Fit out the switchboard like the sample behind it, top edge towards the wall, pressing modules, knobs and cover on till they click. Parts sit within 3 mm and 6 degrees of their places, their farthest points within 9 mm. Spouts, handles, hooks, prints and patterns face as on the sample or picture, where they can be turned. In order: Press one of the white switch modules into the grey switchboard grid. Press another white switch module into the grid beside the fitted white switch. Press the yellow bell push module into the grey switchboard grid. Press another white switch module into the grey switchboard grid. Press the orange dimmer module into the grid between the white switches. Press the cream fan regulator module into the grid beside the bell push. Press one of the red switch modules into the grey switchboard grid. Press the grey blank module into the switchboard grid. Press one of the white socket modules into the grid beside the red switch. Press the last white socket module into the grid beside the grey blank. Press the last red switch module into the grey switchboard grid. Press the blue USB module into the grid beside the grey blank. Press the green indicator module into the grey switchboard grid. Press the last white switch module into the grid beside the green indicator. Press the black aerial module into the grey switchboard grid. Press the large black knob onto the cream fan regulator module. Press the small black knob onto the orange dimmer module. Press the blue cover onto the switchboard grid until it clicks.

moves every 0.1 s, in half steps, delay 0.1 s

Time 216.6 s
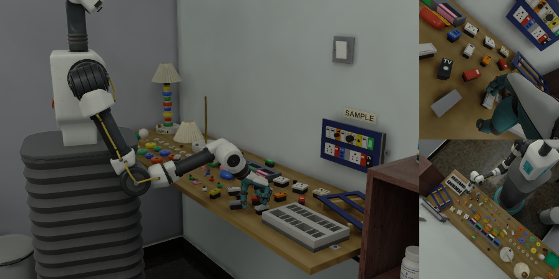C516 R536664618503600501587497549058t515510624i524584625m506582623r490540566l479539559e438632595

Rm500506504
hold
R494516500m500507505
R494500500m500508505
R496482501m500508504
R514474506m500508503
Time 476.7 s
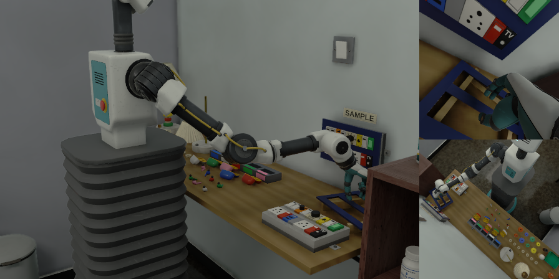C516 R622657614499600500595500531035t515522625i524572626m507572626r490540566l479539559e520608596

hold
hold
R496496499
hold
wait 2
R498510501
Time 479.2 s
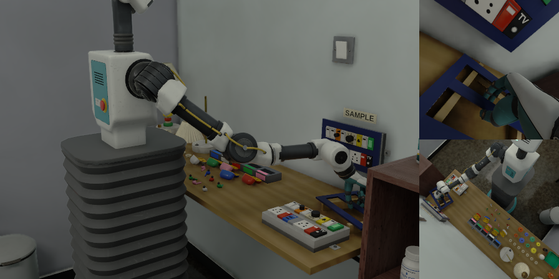C516 R622664614500600500595500531019t515528626i524563626m507563626r490540566l479539559e520608598

Rt501517495i499494498m499495497r500500497l500500497
Rt501517495i499493498m500494497
R496486501r500500497
R496472501i499492497m500493497r500500497l501501498
R498452499l501501498
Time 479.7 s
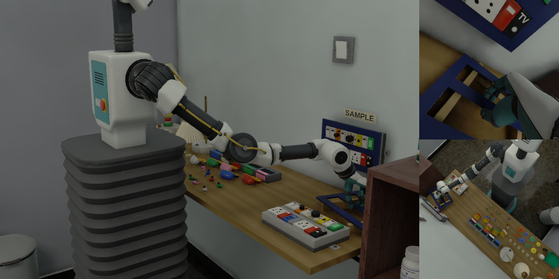C516 R622664614500600500595500531018t515531624i524563626m506564625r490540563l479540556e520608597

R498438499r500500497l501501498
R486440496l500500498
R467454487499496498500t502515496r500501497l500500498
R450470479500492500500
R445476477500490500500r500501498l500501498
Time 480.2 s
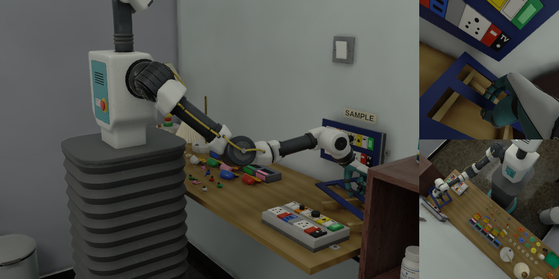C516 R619652613500600500595500531018t515530624i524563625m507564625r490540559l479540553e517610592

R455480482500492500500
hold
R492494500r499501499
hold
hold
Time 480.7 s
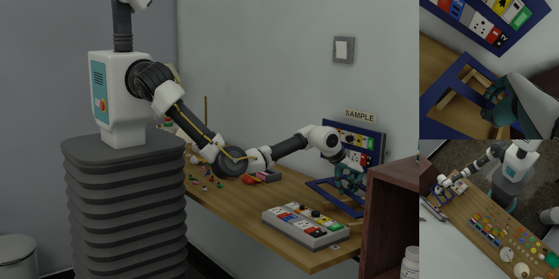C516 R611649609500600500593500536018t515530625i524563625m507563625r490541557l478541551e512615582

B499500500
B491501501
B478501502
B469502502
B472501502
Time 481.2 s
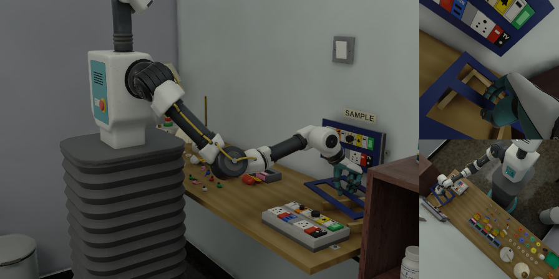C516 R609650609500600500593500537018t515530625i524563625m507563625r490542556l478542551e508615580

B484501501
hold
hold
Rt503516495r500501499
hold
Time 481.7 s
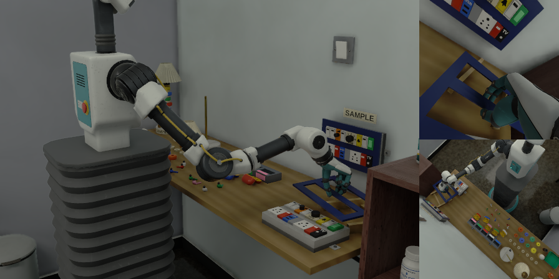C516 R601649605500600500593500537018t515530625i524563625m506563625r490542556l478542551e502614578

hold
hold
hold
hold
hold
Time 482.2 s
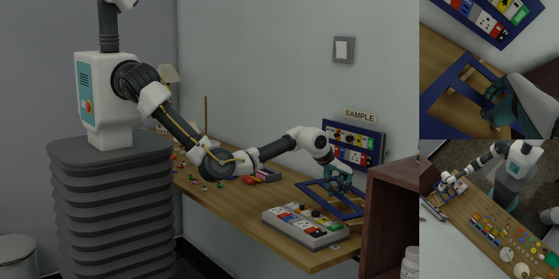C516 R601649605501600500593500537018t516531624i524563625m507563625r490543556l478542551e502615577

hold
R476496490500496500500
R450496477500492500500
R418496462500486500500
R398496453500482500500
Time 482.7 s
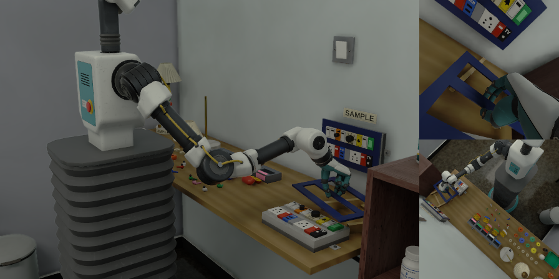C516 R597650603500600500592500539018t516531624i524563625m507563625r490543556l478542551e499616571

R394500452500482500500
R402504458500482500500
R420514469501486502500
R442520480501490502500
R468516491501494502500
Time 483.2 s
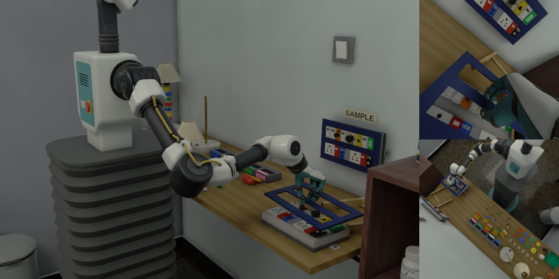C516 R574651592501600499585499552018t516531624i524563625m507563625r490543556l478542551e484608538

hold
hold
hold
hold
hold
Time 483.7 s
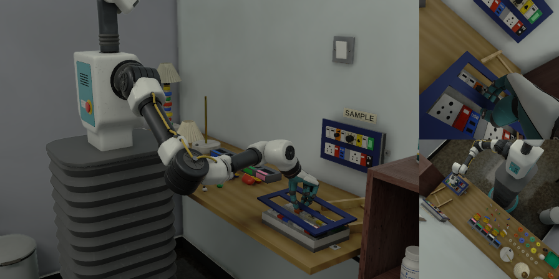C516 R570654591500600500584500554018t516531624i524563625m507563625r490543556l478542551e482604533

R497506503491500497500
R497516503484500494500
R495520506486500496500t501515496i498491498m500493498
R499514502
R499508502
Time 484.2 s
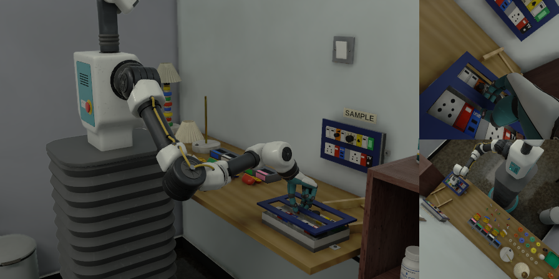C516 R569657591503600492584502554018t516531625i524563626m507563625r490543556l478542551e480610538

hold
hold
hold
R498496501501500498500
R498498501503502497500
R498502501503502497500
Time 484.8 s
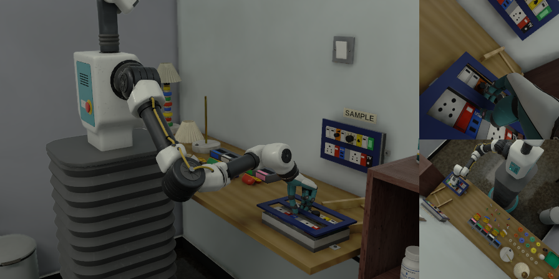C516 R570658591503600492584502554018t516530625i524563626m507563626r490543556l478542551e479612539

R498504501
R499506502
R499504502
R498496501
R498496501
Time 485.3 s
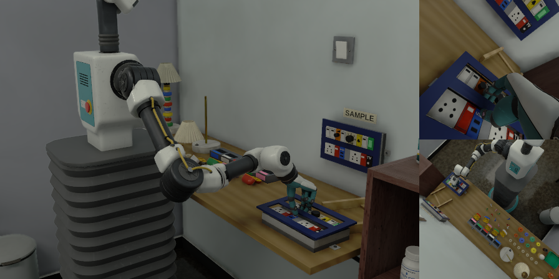C516 R570659591505600494584499554018t515530625i523562626m507563626r490543556l478542551e478612539

hold
hold
hold
hold
Rt501511497i499495498m499496498
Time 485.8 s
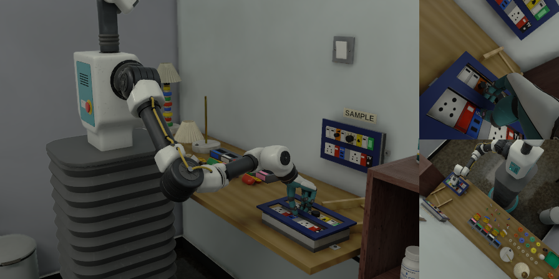C516 R569659591504600494584500553018t515530625i523562626m507563626r490543556l478542551e479611538

Rt500503499i500499499m500499499
Rt500499500i500501500m500501500
Rt500496500i500503500m500503500
Rt500495500i500506500m500505500r500500501
Rt500495500i500507500m500505500r500497503l500499504
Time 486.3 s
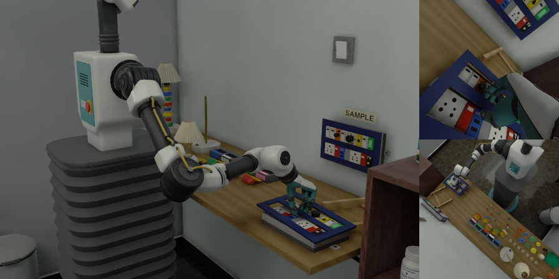C516 R569659591504600494584500553021t515528625i524564625m507565626r490543556l478542551e479612538

Rt500498500i500506500m500503500r500498506l500499503
Rr500499504l501498506
Rr500500503l501499504
R499496502r500500502l500500503
R499494502t500501500r500500502l500500502
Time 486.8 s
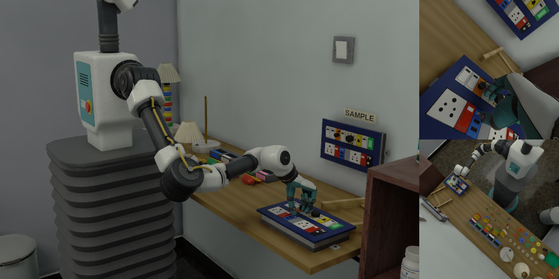C516 R569659591504600494584500554030t515524625i523570625m507569626r490541561l479539557e479611538

Ri500499500r500500502l500500502
R498494501i500498500r500500502
Rr500500502
Rr500500502
hold
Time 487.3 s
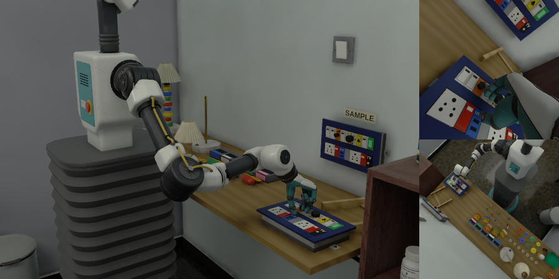C516 R569658591504600494584500554029t515525625i523569625m507569626r490540564l478540559e479611538

hold
R501498502
R501498504
R501498504
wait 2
R499494502
R498490501
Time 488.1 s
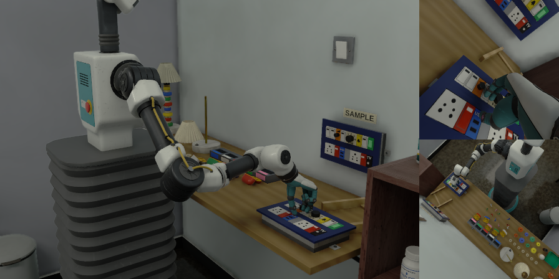C516 R570658591504600494584500553029t515525625i523569625m507569626r490540566l478540559e479611538

R498490486498500509500
R497494470499500517500
R499496461499500523500
R499498461498502521500
R499500475498502515500
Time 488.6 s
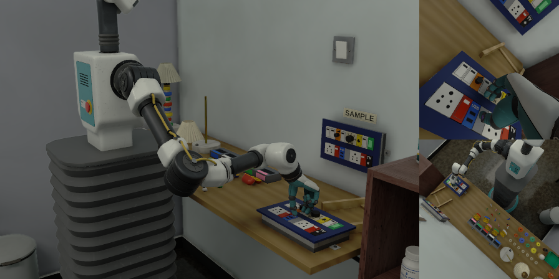C516 R569657586495600493584508553029t515525625i523569625m507569626r490540566l478540559e483605534

R498506492500500506500
R497512503
R497520503
R498524501
R496532501
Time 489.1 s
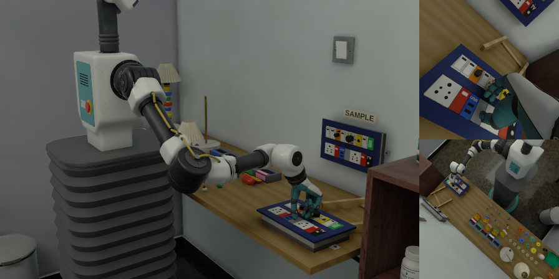C516 R569659583489599493584513553027t515525625i523567625m507566625r490540566l478540559e484603534

R496532499m500505501
Ri501504502
Rm500509502
Ri502506503m500510503
Ri502508503m500512503
R493530496i502509503m500513503
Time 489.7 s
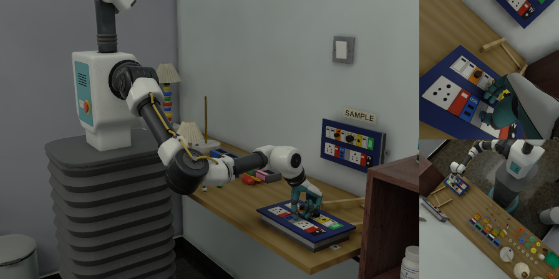C516 R569659583492600494584510554023t515525625i523564624m506562623r490540566l478540559e484605535

R493534496i502510503m500514503
R493536496m500515504
R493538496i503511504m500517504
Ri503512503m500518504
Rm500518504
Ri503513503m500519504
